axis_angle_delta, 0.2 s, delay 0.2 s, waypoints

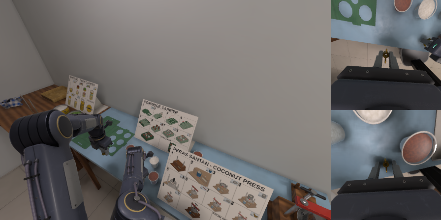R 458 192 18, 0 0 -100, -59 -81 1, 34. L 514 389 155, 0 0 -100, -35 -94 0, 17. Base. Camera 61 11 801, 80 8 -59, 10 -100 0

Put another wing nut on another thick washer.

right position: 0.0 0.0 -0.3; rotation: -0.42 -0.90 0.09 0.2; gripper: 0.8
left position: 0.0 0.0 0.0; rotation: 0.99 -0.09 0.06 0.1; gripper: 0.8
base: 0.0 0.0 0.1
